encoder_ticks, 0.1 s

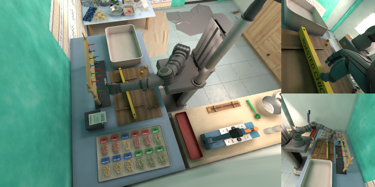R joints -53 77 -67 70 39 101 137, 458 77 91, -1 -9 -100, -82 -56 6, 33, tips 12 16 104, 18 61 105, 3 62 106. Torso joints 539. Base. Camera 492 569 1001, -13 -42 -90, -97 23 3
1440,2922,1289,2846,2488,3193,3612,33,12,16,104,18,61,105,3,62,106,539,0,0,2048

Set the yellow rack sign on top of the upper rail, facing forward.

1540,2943,1311,2745,2574,3307,3822,33,13,16,104,18,62,105,3,62,105,539,0,0,2048
